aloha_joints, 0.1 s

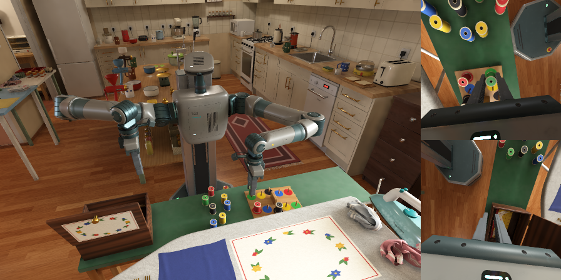R joints 143 63 -121 119 -62 95 -40, 454 -368 1036, 0 1 -100, 100 1 0, 20. L joints 93 31 -89 113 93 -92 -16, 536 106 856, 0 0 -100, -99 13 0, 29. Torso joints 569. Base. Camera 1237 -273 1633, -81 22 -54, 28 96 -3
[1.623, 0.547, -1.549, 1.973, 1.629, -1.601, -0.274, 0.23, 2.496, 1.101, -2.106, 2.072, -1.085, 1.653, -0.700, 0.15, 0.569, 0.000, 0.000, 0.000]

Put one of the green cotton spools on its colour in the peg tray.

[1.603, 0.548, -1.560, 1.975, 1.605, -1.588, -0.273, 0.20, 2.496, 1.101, -2.106, 2.072, -1.085, 1.653, -0.700, 0.15, 0.569, 0.000, 0.000, 0.000]
